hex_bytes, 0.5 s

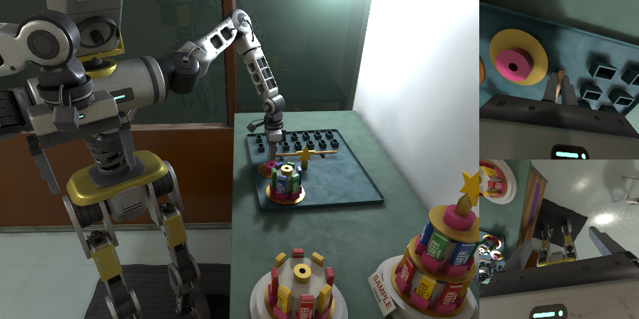R -244 305 438, 0 100 0, -82 0 -57, 110. L 109 680 1062, 1 100 0, -7 0 100, 10. Base. Camera 1525, -1 55 84, 100 2 0

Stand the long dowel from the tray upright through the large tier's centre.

8008008008008008000007FF7E15E07FF85D7A9FFF800800800
